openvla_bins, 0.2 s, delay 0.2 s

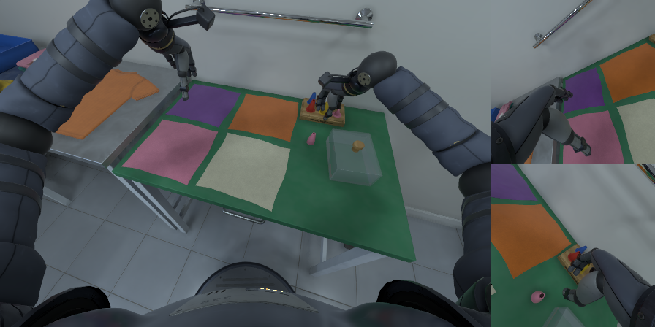R 267 -177 627, 1 59 81, -10 -80 59, 33, tips 15 23 125, 24 71 125, 7 71 125, -10 41 66, -21 39 59. L -156 -220 502, 0 59 81, 2 81 -59, 96, tips 15 12 123, 21 -106 124, 4 -106 125, -13 -107 122, -28 -104 102. Base. Head -1 54. Camera 1270, 0 -59 -81

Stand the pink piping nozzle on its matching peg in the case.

123 141 129 129 127 125 88 128 128 128 128 128 128 128 128 128 128 128 128 128 128 128 128 128 128 128 128 128 255 128 128 128 128 128 128 128 128 128 128 128 128 128 128 128 128 128 128 128 128
